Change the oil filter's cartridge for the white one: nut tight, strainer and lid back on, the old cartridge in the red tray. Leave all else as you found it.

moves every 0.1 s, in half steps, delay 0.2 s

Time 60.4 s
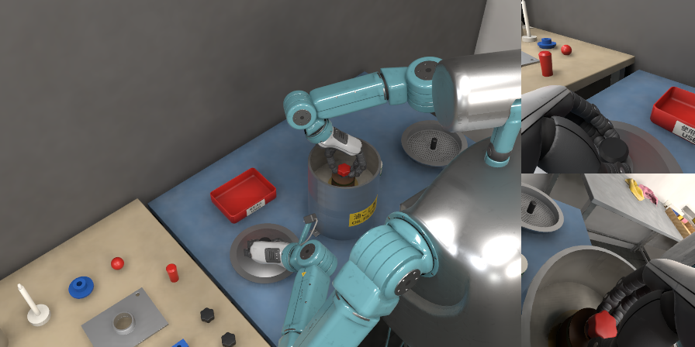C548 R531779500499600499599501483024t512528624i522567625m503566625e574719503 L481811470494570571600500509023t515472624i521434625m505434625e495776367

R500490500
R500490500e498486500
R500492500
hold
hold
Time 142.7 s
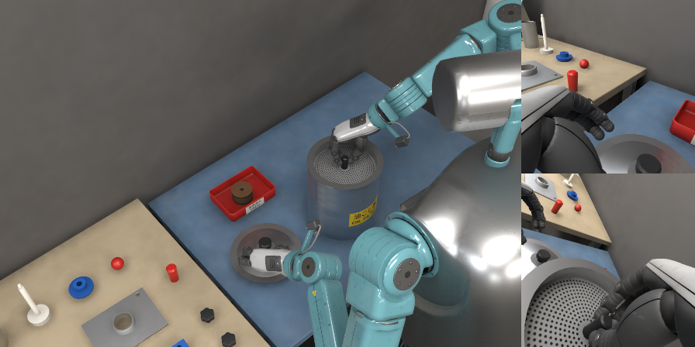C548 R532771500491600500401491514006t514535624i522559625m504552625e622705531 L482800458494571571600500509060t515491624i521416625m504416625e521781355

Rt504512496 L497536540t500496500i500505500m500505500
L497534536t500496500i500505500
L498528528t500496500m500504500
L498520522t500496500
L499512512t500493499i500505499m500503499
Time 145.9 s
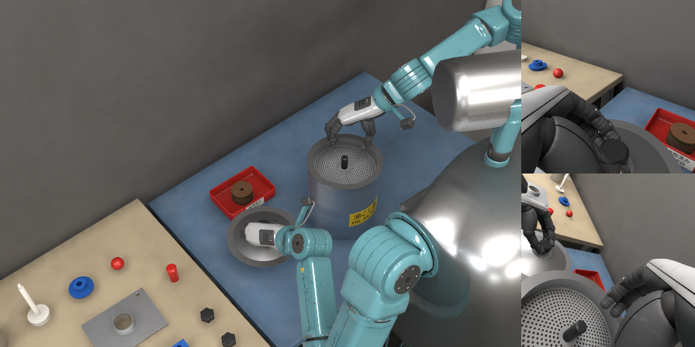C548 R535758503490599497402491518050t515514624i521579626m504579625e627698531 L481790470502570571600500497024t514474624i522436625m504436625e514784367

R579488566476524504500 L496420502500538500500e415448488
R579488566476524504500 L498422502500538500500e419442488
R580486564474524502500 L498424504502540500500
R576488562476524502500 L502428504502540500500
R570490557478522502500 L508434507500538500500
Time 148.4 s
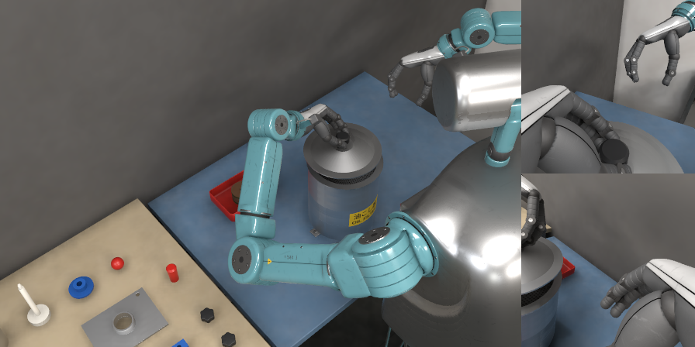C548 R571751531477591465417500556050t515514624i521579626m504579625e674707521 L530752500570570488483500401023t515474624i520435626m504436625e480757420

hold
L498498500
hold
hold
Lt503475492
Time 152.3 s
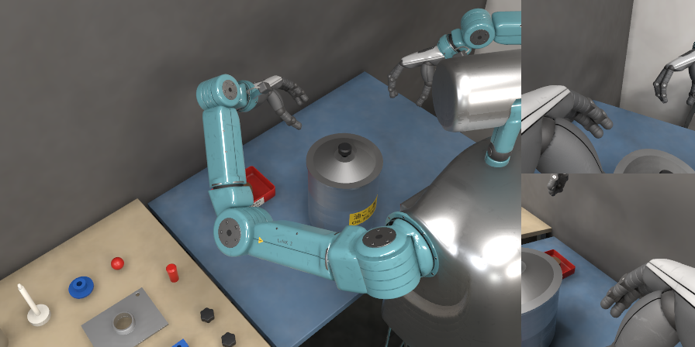C548 R571751531477591465417500556050t515514624i521579626m504579625e674707521 L505734504569571488483500401070t515496624i521411625m504411625e474740427

hold
hold
hold
hold
hold
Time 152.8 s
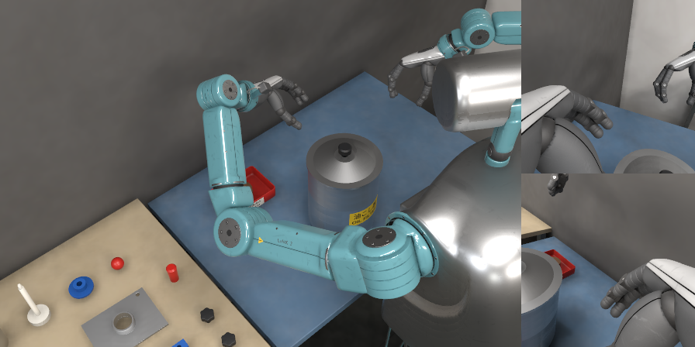C548 R571751531477591465417500556050t515514624i521579626m504579625e674707521 L505734504569571488483500401070t515496624i521411625m504411625e474740427

hold
hold
hold
hold
hold
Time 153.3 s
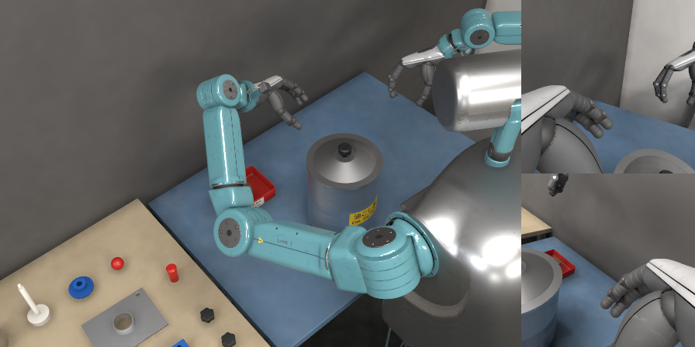C548 R571751531477591465417500556050t515514624i521579626m504579625e674707521 L505734504569571488483500401070t515496624i521411625m504411625e474740427

done
